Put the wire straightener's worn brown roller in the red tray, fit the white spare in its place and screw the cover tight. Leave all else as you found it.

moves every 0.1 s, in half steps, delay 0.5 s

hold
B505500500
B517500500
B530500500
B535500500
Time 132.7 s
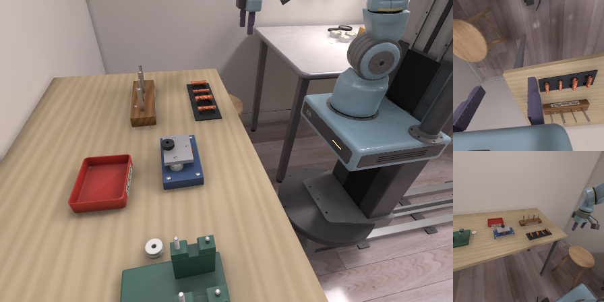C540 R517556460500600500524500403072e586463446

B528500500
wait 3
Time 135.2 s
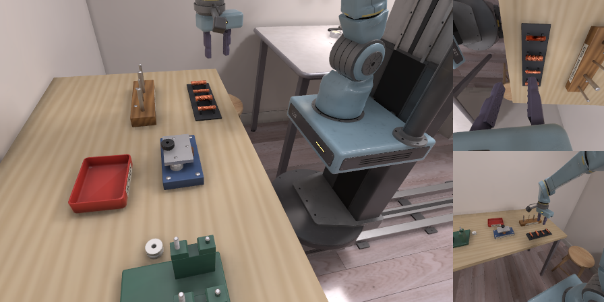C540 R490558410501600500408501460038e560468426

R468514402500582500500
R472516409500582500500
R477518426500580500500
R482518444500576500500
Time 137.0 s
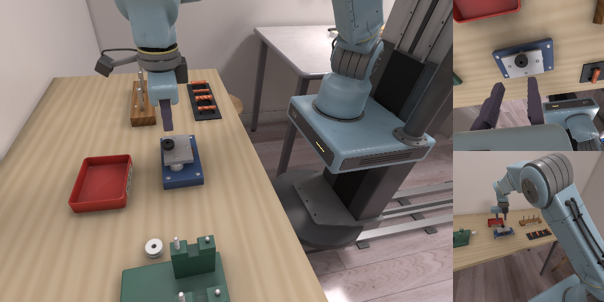C540 R473566356500600500477500597038e546492386

R491528501e500518479
R496546501e496520480
R497552501e493518483
R500546500e495518482
R501536498e500518479
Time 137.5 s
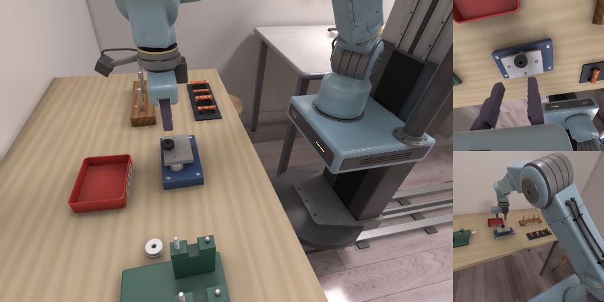C540 R473566357500600500477500597038e546492386

R501526498e501516484
R501516498e501510490
R501508496
hold
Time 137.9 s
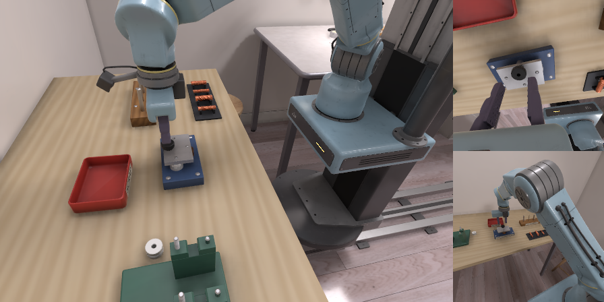C540 R471574357499600501477499597038e545496382

hold
hold
R500500500500500500475
hold
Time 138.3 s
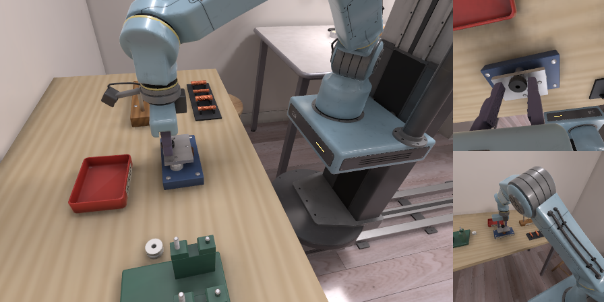C540 R471581357499600501477499597038e545500378

hold
hold
hold
hold
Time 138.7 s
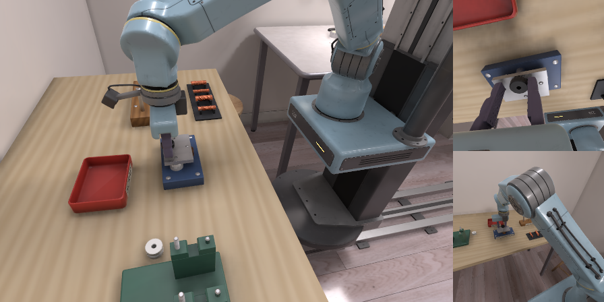C540 R472581356499600501477499597038e545500378

R496500501500474500500
R492500498500428500500
R489500495500398500500
R490498493500390500500
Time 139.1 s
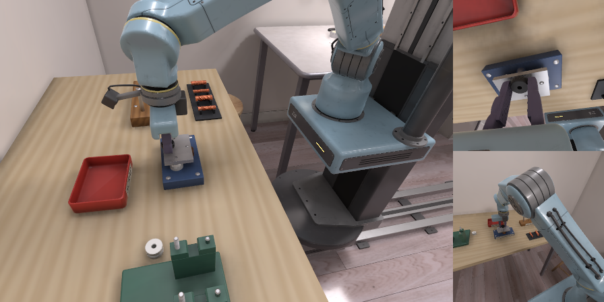C540 R472581356499600501477499597025e545500378

R493498489500390500500
R493498487501388498500
R497498489501388498500
R500498487500388500500
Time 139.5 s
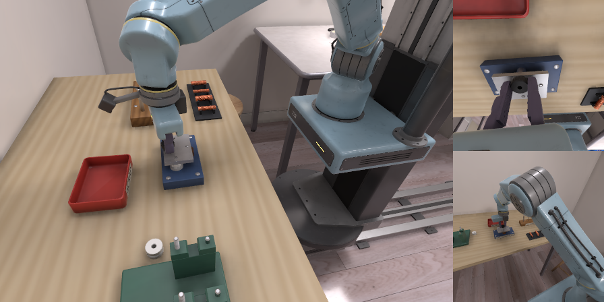C540 R471581356499600501454499589025e543499380

R502498488500388500500
R504498489500388500500
R505498489501390498500
R509498492501388498500
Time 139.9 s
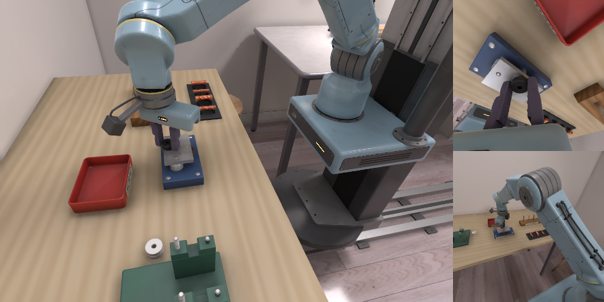C540 R469581353499600501401499514025e537498387

R510498495500388500500
R511498497500390500500
R511498499500390500500
R512496502500388500500
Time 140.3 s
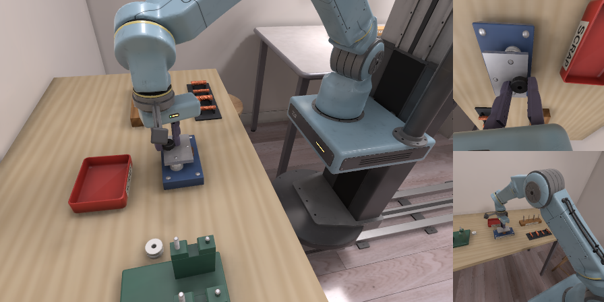C540 R470581351499600501418499443025e534498391

R511496504502390501500
R508496507502388501500
R508496509502388501500
R505496510502390501500e482500532
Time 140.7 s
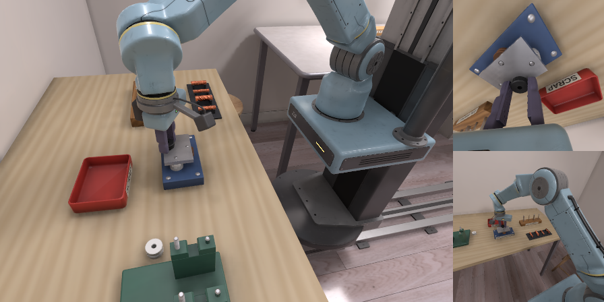C540 R472581350499600500488500401025e531497396

R503496511502390501500
R501496511502392501500
R498496512500394500500
R496496511500394500500
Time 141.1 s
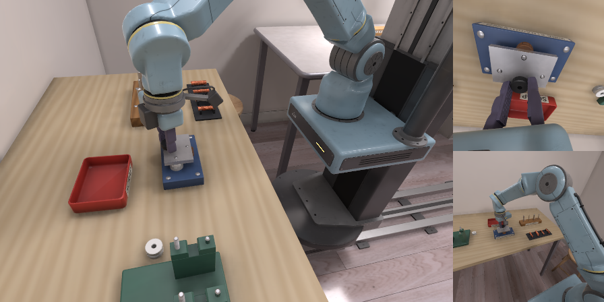C540 R475581351499600500574501433025e528496404

R495496511500394500500
R493496510500398500500
R491496508500400500500
R490496505500400500500
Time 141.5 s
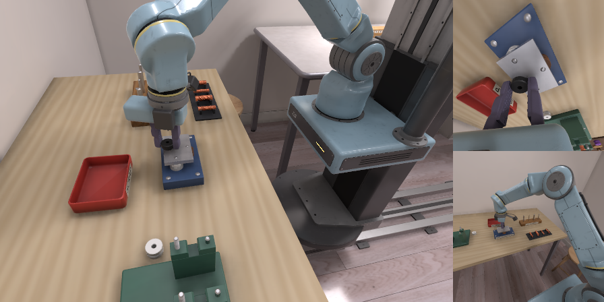C540 R476581353499600501600501500025e525496409

R488496505502398501500
R487494502502398501500
R487496500503402499500e469530526
R490494499500432500500e468532528
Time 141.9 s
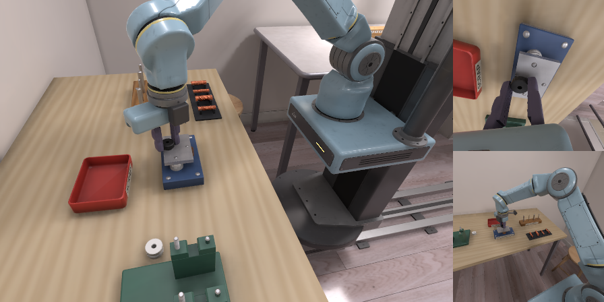C540 R475581355499600500570500572025e521498414

R494496500500470500500
hold
hold
R499498504500502500512
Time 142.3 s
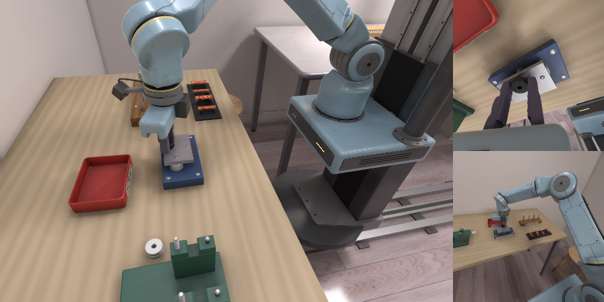C540 R472581356499600500499500600025e517501418

R500500506500510500500
R506502508500544500500e524472484
R513502506500580500500e536460471
R516498501499598502500e532468477
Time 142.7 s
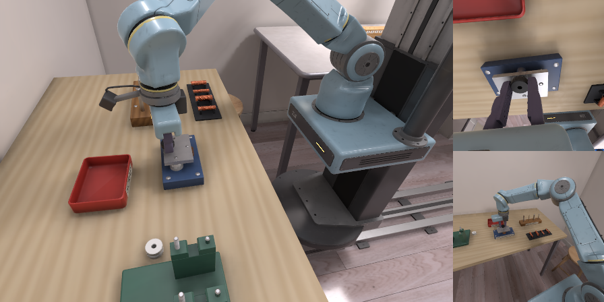C540 R472581356499600501468499595025e513505421

R515502500498600499500e524480482
R514502494498600499500e521484479
R514498490500602500500e520486477
R512500487500604500500
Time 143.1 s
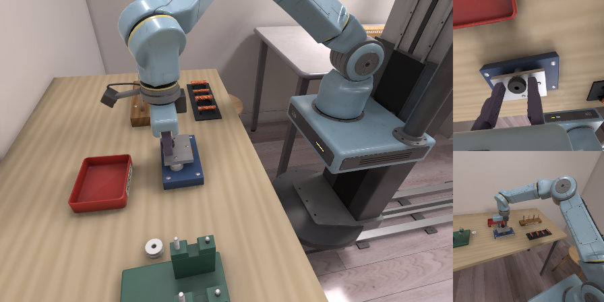C540 R472581357499600501481499598037e515503420

R510500487500602500500
R507500485500604500500
R503500482500606500500
R500500481500608500500
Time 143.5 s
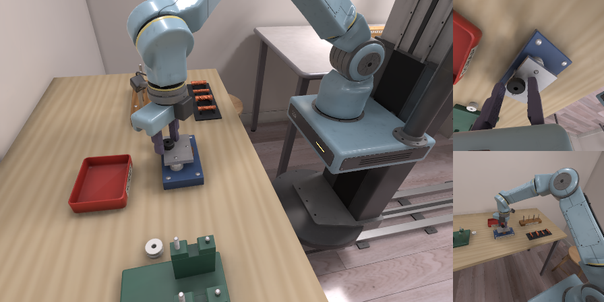C540 R475581357499600500554500584037e521497416

R497500484500608500500
R492498485500608500500
R490500486502610501500
R487500488502612501500
